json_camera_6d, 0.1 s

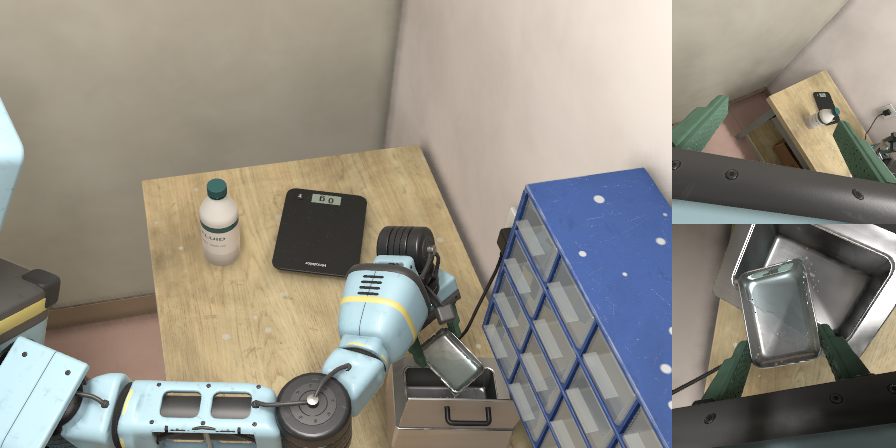R 165 196 1387, 29 76 58, -75 55 -35, 69. L -737 -259 1306, 63 -6 77, 77 16 -62, 110. Camera 1296, 5 -67 -74
{"right": {"position": [0.165, 0.196, 1.387], "rotation": [0.589, 0.330, -0.738, -0.754, 0.554, -0.353], "gripper": 0.069}, "left": {"position": [-0.737, -0.259, 1.306], "rotation": [0.087, -0.985, -0.149, 0.771, 0.161, -0.616], "gripper": 0.110}}

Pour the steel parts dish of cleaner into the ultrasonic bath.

{"right": {"position": [0.166, 0.195, 1.384], "rotation": [0.575, 0.373, -0.728, -0.762, 0.568, -0.311], "gripper": 0.059}, "left": {"position": [-0.737, -0.259, 1.306], "rotation": [0.087, -0.985, -0.149, 0.771, 0.161, -0.616], "gripper": 0.110}}
